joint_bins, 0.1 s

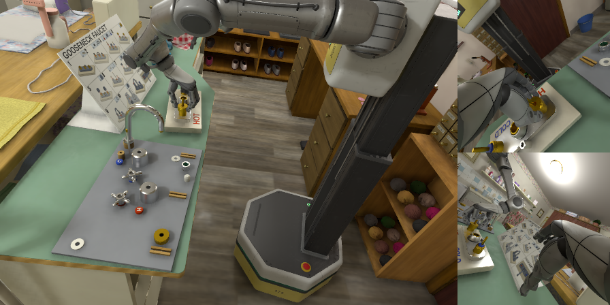R joints 58 66 -86 87 20 31 52, 699 -210 1031, 27 55 -79, 35 70 62, 104, tips 9 -10 133, 25 112 135, 6 113 135, -11 113 131. L joints 88 29 -125 60 -31 79 29, 581 113 920, 0 -1 -100, 99 14 0, 30, tips 15 -27 134, 25 -72 135, 7 -73 135, -11 -46 61. Torso joints 817. Base. Camera 266 935 1479, 11 -75 -66, -96 -25 12

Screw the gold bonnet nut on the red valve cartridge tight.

129 128 128 129 128 128 129 255 128 128 128 128 128 128 128 128 128 128 128 128 130 125 130 128 117 133 115 36 128 128 128 128 128 128 128 128 128 128 128 128 127 128 128 128
